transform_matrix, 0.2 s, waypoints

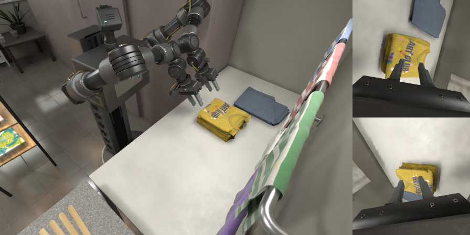R 529 53 1034, 51 15 -85, -86 12 -50, 38. L 550 211 1035, 51 24 -82, 86 -13 50, 38. Base. Camera 788 -611 1649, -34 61 -72, 85 53 4
right matrix: -0.029 -0.859 0.512 0.529 -0.980 0.124 0.153 0.053 -0.195 -0.497 -0.845 1.034; gripper: 0.038
left matrix: -0.013 0.857 0.515 0.550 0.964 -0.126 0.235 0.211 0.267 0.499 -0.824 1.035; gripper: 0.038
base: 0.000 0.000 0.000

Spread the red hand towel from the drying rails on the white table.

right matrix: -0.029 -0.858 0.512 0.529 -0.980 0.124 0.153 0.053 -0.195 -0.498 -0.845 1.057
left matrix: -0.014 0.857 0.515 0.551 0.964 -0.126 0.235 0.211 0.266 0.499 -0.824 1.057
